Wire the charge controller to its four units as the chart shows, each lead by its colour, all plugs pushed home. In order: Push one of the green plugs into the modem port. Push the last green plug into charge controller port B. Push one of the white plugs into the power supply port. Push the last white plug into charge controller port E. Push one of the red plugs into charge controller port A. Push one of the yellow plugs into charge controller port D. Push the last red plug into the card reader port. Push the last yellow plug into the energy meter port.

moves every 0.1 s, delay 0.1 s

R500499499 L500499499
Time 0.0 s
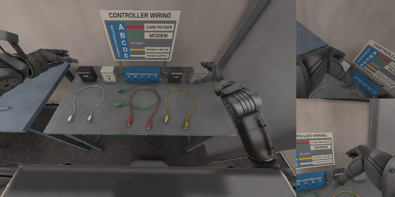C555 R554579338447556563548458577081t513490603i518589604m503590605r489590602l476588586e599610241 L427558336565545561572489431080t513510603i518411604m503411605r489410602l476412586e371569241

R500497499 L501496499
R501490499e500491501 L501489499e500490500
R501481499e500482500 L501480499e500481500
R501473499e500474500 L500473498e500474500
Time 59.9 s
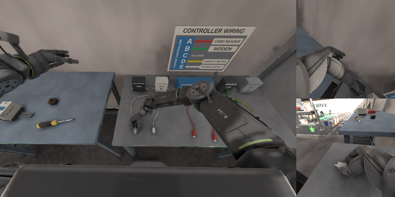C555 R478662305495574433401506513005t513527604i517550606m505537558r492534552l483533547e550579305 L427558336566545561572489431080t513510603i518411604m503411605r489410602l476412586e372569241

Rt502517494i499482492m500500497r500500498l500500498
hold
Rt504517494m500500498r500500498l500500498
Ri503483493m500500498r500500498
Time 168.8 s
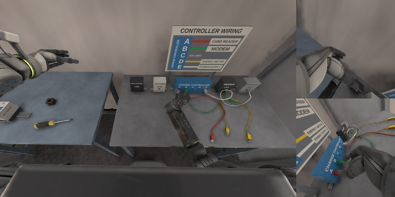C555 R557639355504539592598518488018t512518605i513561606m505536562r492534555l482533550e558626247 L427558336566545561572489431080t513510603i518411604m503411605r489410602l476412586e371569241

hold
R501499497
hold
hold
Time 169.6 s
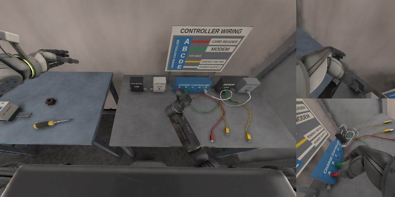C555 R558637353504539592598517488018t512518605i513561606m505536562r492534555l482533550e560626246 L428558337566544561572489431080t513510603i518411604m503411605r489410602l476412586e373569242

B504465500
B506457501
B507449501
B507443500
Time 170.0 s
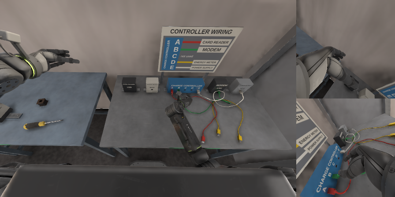C555 R558637353504539592598518488018t512518605i513561606m505536562r492534555l482533550e559626246 L428558336566545561572489431080t513510603i518411604m503411605r489410602l476412586e372568242

B508438500
B509435501
B509433501
B508433500
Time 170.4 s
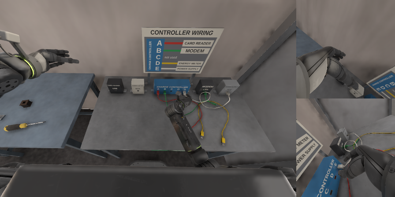C555 R557637353504539592598518488018t512518605i513561606m505536562r492534555l482533550e558626246 L427558336566545561572489431080t513510603i518411604m503411605r489410602l476412586e371569241

B508434500
B508437501
B508442501
B507448500
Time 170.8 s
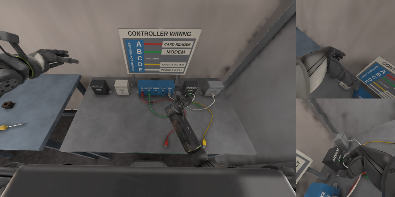C555 R557637353504539592598518488018t512518605i513561606m505536562r492534555l482533550e557626246 L427558336565545561572489431080t513510603i518411604m503411605r489410602l476412586e371569241

B506455500
B505463501
B504473501
B502483500
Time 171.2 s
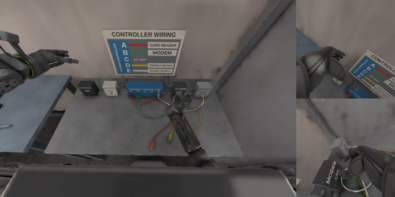C555 R556637352504539592598518488018t512518605i513561606m505536562r492534555l482533550e556626246 L427558336565545561572489431080t513510603i518411604m503411605r489410602l476412586e370569241

B501492500
hold
hold
hold
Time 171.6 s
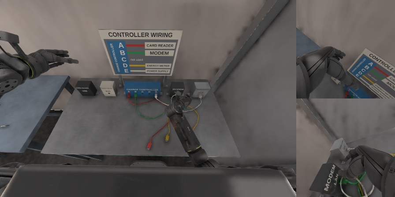C555 R557637352504539592598517488018t512518605i513561606m505536562r492534555l482533550e558626246 L427558336566545561572489431080t513510603i518411604m503411605r489410602l476412586e372569241

hold
hold
hold
hold
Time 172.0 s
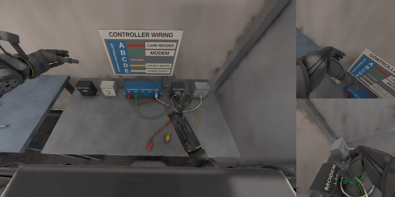C555 R557637353504539592598518488018t512518605i513561606m505536562r492534555l482533550e558626246 L427558336565545561572489431080t513510603i518411604m503411605r489410602l476412586e371569241

hold
R500500496499496499500
R500500494498491498500
R499501490497486496500
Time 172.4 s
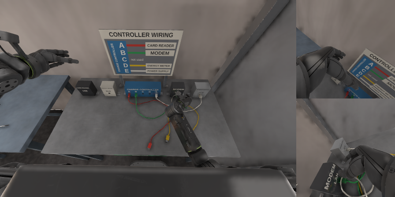C555 R557637352501540592598517491018t512518605i513561606m505536562r492534555l482533550e559626244 L427558336566545561572489431080t513510603i518411604m503411605r489410602l476412586e372569241

R498501487496481494500e523499479
R497501485496478493500e522498474
R496501485496477493500
R496501485496477493500
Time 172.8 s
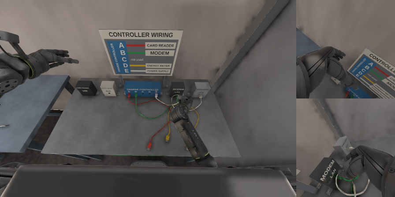C555 R555638348484545588599510513018t512518605i513561606m505536562r492534555l482533550e566625237 L427558336566545561572489431080t513510603i518411604m503411605r489410602l476412586e371569241

R495501485496477493500
R495501485495476493500
R496501485495476493500
R496501485495476494500e546481494
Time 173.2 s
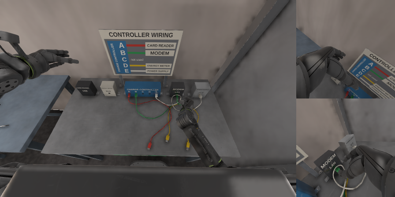C555 R552639343466551579593503538018t512518605i513561606m505536562r492534555l482533550e578622232 L427558337566545561572489431080t513510603i518411604m503411605r489410602l476412586e371569241

R496502485495477494500e546478497
R496502485495477493500
R496501485495477493500
R495501486495476493500
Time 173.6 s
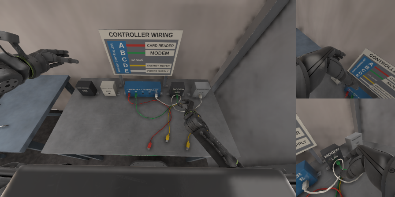C555 R550640338452558565580499560018t512518605i513561606m505536562r492534555l482533550e592615231 L427558337566545561572489431080t513510603i518411604m503411605r489410602l476412586e371569241

R494501486495476493500
R494501486495476493500
R495501486495476493500
R495501486495477494500
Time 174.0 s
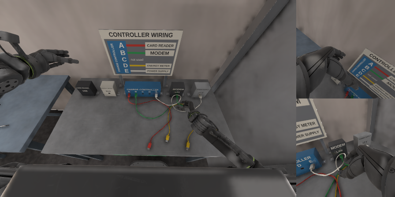C555 R548641333442566547561498579018t512518605i513561606m505536562r492534555l482533550e604606234 L427558337566545561572489431080t513510603i518411604m503411605r489410602l476412586e371569241

R495501486495477494500
R494501486495477493500
R494501486495476493500
R494501486496476494500
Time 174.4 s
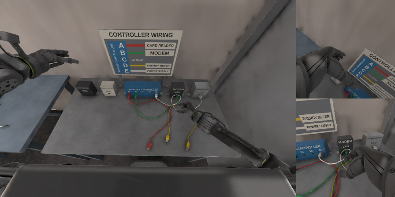C555 R545641329437573528539499592018t512518605i513561606m505536562r492534555l482533550e613595239 L427558337565545561572489431080t513510603i518411604m503411605r489410602l476412586e371569241

R495502486497476496500
R495502486498475498500
R494502486499475499500
R494503487500475500500
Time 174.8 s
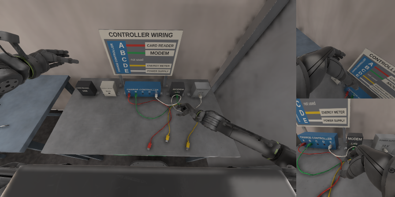C555 R543642323435576508512500599018t512518605i513561606m505536562r492534555l482533550e618586245 L427558336565545561572489431080t513510603i518411604m503411605r489410602l476412586e371569241

R493503487500475501500
R494503488500477501500e506465535
R494502488500478501500
R492502489500480501500
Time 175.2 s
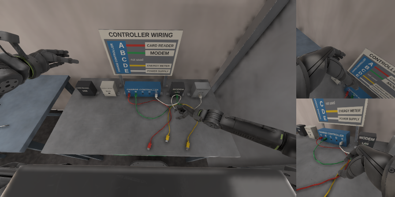C555 R540643319434575490485500599018t512518605i513561606m505536562r492534555l482533550e620576255 L427558336565545561572489431080t513510603i518411604m503411605r489410602l476412586e371569241

R496503491500483500500
R500503493501486498500
R504503494501486497500
R501503492501483498500e478466544
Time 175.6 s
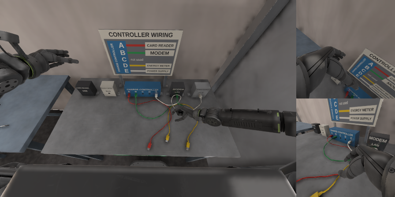C555 R539644316437575479468499595018t512518605i513561606m505536562r492534555l482533550e617561271 L427558336565545561572489431080t513510603i518411604m503411605r489410602l476412586e371569241

R498505489500479499500e478475538
R495506487499476499500e480489529
R493507486499475499500e481495525
R493508486499474499500e481499523
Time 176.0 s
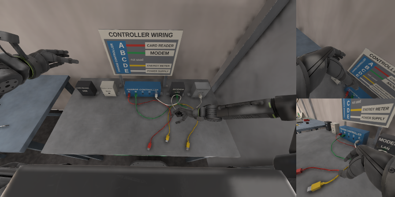C555 R538646312444575465446499584018t512518605i513561606m505536562r492534555l482533550e611556282 L427558336565545561572489431080t513510603i518411604m503411605r489410602l476412586e371569241

R493509486500474499500e480502522
R493509486500475499500e480504521
R493509487499475499500e478506521
R493510488499475500500
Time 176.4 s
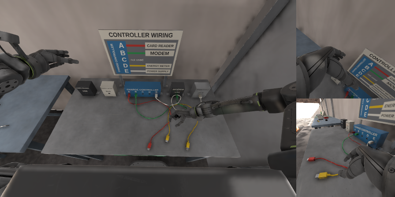C555 R536649308457575451425500566018t512518605i513561606m505536562r492534555l482533550e605557289 L427558336565545561572489431080t513510603i518411604m503411605r489410602l476412586e371569241

R493510489500475500500
R494510489500477500500e477509518
R495509490500480500500e482510513
R495509490500486500500e490512506
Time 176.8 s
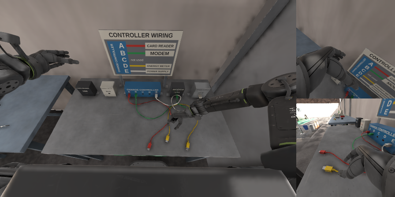C555 R534653304471575441410500544018t512518605i513561606m505536562r492534555l482533550e598560294 L427558336565545561572489431080t513510603i518411604m503411605r489410602l476412586e371569241

R495509490e495512502
R497507493e498509500
R499504495e499505500
Re499502500
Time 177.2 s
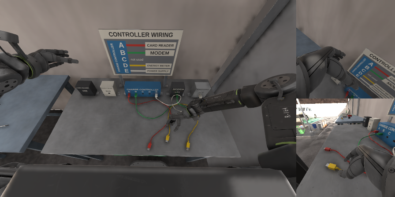C555 R533655302475575439408500538018t512518605i513561606m505536562r492534555l482533550e597562295 L427558336565545561572489431080t513510603i518411604m503411605r489410602l476412586e371569241

hold
hold
hold
hold
R498501494500501499500t500502500i500497500
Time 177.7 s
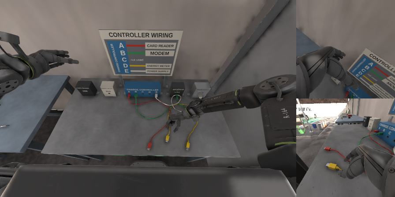C555 R533656302475575439408500538018t512518605i513561606m505536562r492534555l482533550e597563295 L427558336566545561572489431080t513510603i518411604m503411605r489410602l476412586e371569241

R496504489500503498500t501507499i501492499m500500499r500500499l500500499e505503496
R493508481499505496500t500502500i500497500m500501500r500499500l500500501e507509493
R491512477499506496500t500501500i499500500e509512490
R491514478499506496500i499503500m500500501l500500501e507516490
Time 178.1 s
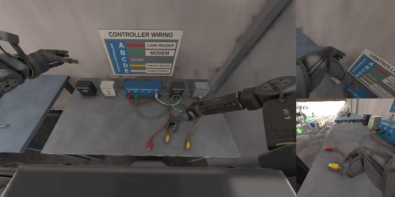C555 R531657297475576439409504542013t513521604i513557606m505537562r492534555l482533550e598564293 L427558336565545561572489431080t513510603i518411604m503411605r489410602l476412586e371569241

R493514483e505517491
R495512488e504516492
R497509493
R499505496500501500500
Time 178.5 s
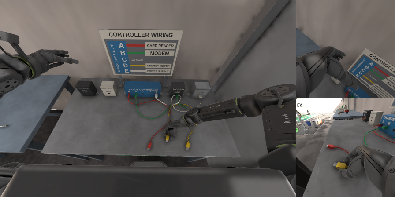C555 R528662293474576440411506545014t513521604i513558605m505536563r492533555l482533550e600569290 L427558336566545561572489431080t513510603i518411604m503411605r489410602l476412586e371569241

R500502498
hold
hold
hold
Rt500505500i500495500
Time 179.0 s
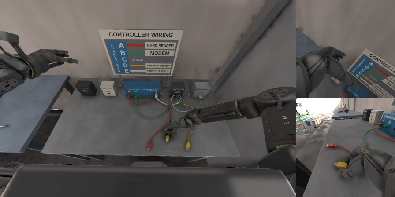C555 R528662292474576440411506546014t513521604i513558605m505536563r492533555l482533550e600570290 L427558336565545561572489431080t513510603i518411604m503411605r489410602l476412586e371569241

hold
Rt500505500i500495500
Rt500504500i501495500
Rt500504500i501495500
Rt500501500i500498500
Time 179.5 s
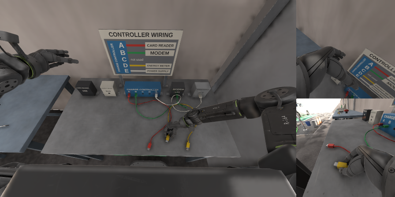C555 R528662292474576440411506546006t513526605i513553606m505536563r492533555l482533550e600570290 L427558336565545561572489431080t513510603i518411604m503411605r489410602l476412586e371569241

Rt501507498i501493498m500500499l500500499
Rt501513495i502487495m500500497r500500498l500500498
Rt502516494i503484494l501500498
Rm500500497r500500497l501500498
Rt501517495i502484494m500500497l501501498
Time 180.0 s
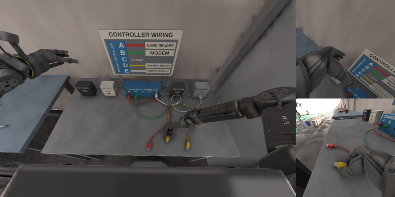C555 R528662292474576440411506546004t513527604i514551605m505536560r492533553l482533549e600570290 L427558336566545561572489431080t513510603i518411604m503411605r489410602l476412586e371569241

Rr500500498l501500498
Rm500500497r500500498l500500498
hold
Rt502516494m500500497r500500498l500500498
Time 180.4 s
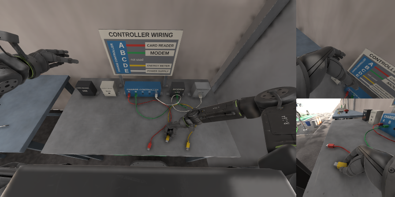C555 R528662292474576440411506546004t513527604i513551605m506537556r492533551l482533546e600570290 L427558336566545561572489431080t513510603i518411604m503411605r489410602l476412586e371569241

hold
R501499499t502519493i503481493m500500498r500501498l500501498
R502496499t503524490i505477489m500501498
R505492499i505476489
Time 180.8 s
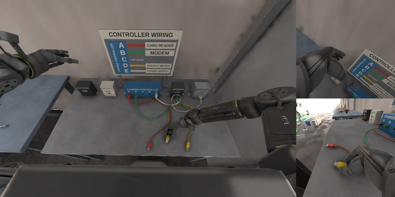C555 R529662292474576440411506546004t513527604i513551605m506537554r492534549l482534544e600570290 L427558336566545561572489431080t513510603i518411604m503411605r489410602l476412586e371569241

R510489500500503500500t503525489i505475488r500501499l500501499e513494490
R514489501500506500500i505476489e519496483
R518491501500512500500e526500473
R519493501500518500500e528501468
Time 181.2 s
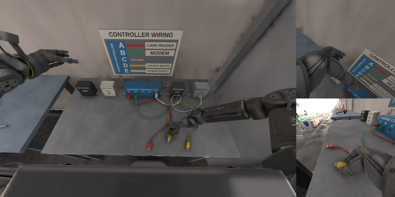C555 R532659293471576442414506551004t513528604i513551605m506538553r492535548l482535543e606568285 L427558336566545561572489431080t513510603i518411604m503411605r489410602l476412586e371569241

R521495501500523500500r499501499e528501465
R520496501500525501500
R520496502500525501500
R519496503500525500500
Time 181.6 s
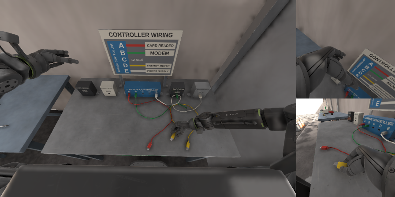C555 R538657294456575451430506571004t513528604i513551605m506538553r491535547l482535543e614568274 L427558336566545561572489431080t513510603i518411604m503411605r489410602l476412586e371569241

R518495504500525500500
R516494505500525500500
R515493506500525500500
R515493506500525500500
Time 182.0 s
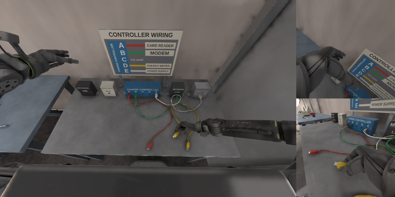C555 R543656296444575465453506588004t513528604i513551605m506538553r491536547l482535543e620569262 L427558336566545561572489431080t513510603i518411604m503411605r489410602l476412586e371569241

R514492507500526500500
R514492507501526500500
R513491508501525500500
R513491508500525500500
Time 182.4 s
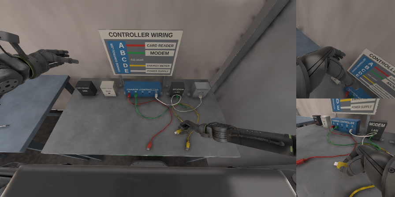C555 R546653299437575482479506598004t513528604i513551605m506538553r491536547l482535543e623572249 L427558336566545561572489431080t513510603i518411604m503411605r489410602l476412586e371569241

R512490509500525500500
R511490510500526500500
R511490511501526500500
R510490511501525500500
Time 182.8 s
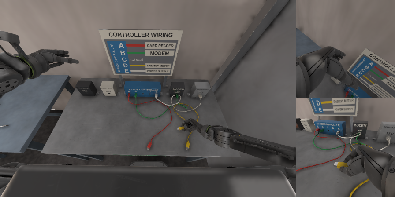C555 R550651303434576500507506600004t513528604i513551605m506538553r491536547l482535543e624575239 L427558337566545561572489431080t513510603i518411604m503411605r489410602l476412586e371569241

R510489512501521500500
R510488513501515500500
R508491510501509500500
hold
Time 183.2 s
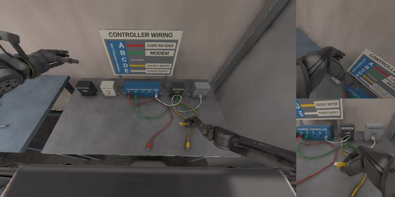C555 R554647308436576513526505596004t513528604i513551605m506538553r491536547l482535543e623575236 L427558337565545561572489431080t513510603i518411604m503411605r489410602l476412586e371569242

hold
hold
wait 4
R499499499
hold
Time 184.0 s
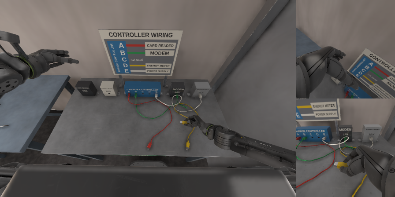C555 R554647308436575514528505596004t513528604i513551605m506538553r491536547l482535543e623575236 L427558337565545561572489431080t513510603i518411604m503411605r489410602l476412586e371569241

hold
R500500499
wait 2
B500503500
B500511500
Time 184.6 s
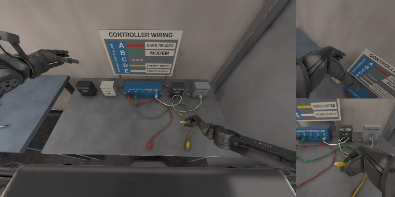C555 R554647308436575514528505596004t513528604i513551605m506538553r491536547l482535543e623575236 L427558337565545561572489431080t513510603i518411604m503411605r489410602l476412586e371569241

B499523500
B498535500
B498545500
B498553499
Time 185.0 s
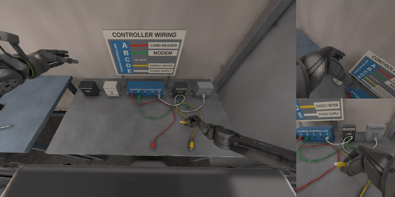C555 R552647308436575514527505596004t513528604i513551605m506538553r491536547l482535543e619576236 L426558337565545561572489431080t513510603i518411604m503411605r489410602l476412586e367570241

B498558499
B498561500
B498560500
B498558500
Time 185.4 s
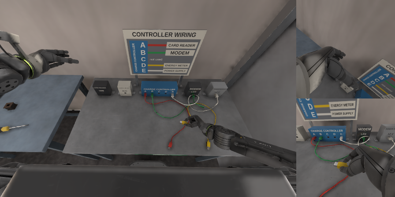C555 R554647308436575514528505596004t513528604i513551605m506538553r491536547l482535543e620575236 L427558337565545561572489431080t513510603i518411604m503411605r489410602l476412586e368569242

B498553500
B498545500
B498535499
B499525499
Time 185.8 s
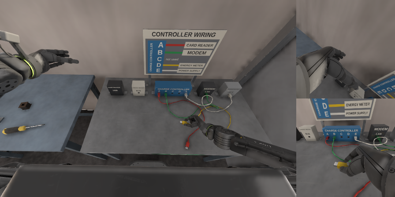C555 R554647308436576514528505596004t513528604i513551605m506538553r491536547l482535543e624575236 L427558337566544561572489431080t513510603i518411604m503411605r489410602l476412586e371569242

B500513500
hold
hold
hold
